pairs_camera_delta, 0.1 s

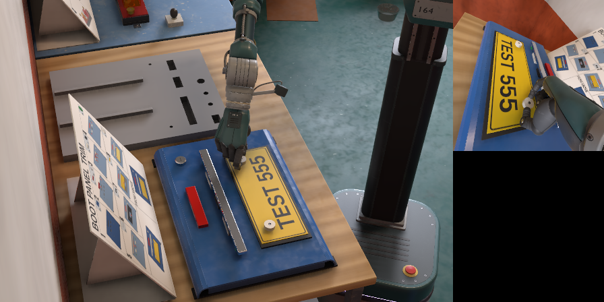R 34 27 1768, 5 76 65, -25 64 -73, 11, tips 18 29 106, 18 65 108, 7 44 63, -10 41 57, -22 42 51. Base. Camera 1271, 1 -73 -68

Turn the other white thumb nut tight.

position x=+0 y=-1 z=+3 rotation rx=+0.2 ry=+15.9 rz=+15.2 grip=-11 thumb thumb_x=+1 thumb_y=+8 thumb_z=-3 index index_x=+1 index_y=-11 index_z=-5 middle middle_x=+0 middle_y=+1 middle_z=+0 ring ring_x=+0 ring_y=+1 ring_z=-1 little little_x=+0 little_y=+0 little_z=+0 | base forward=+0 left=+0 turn_left=+0.0
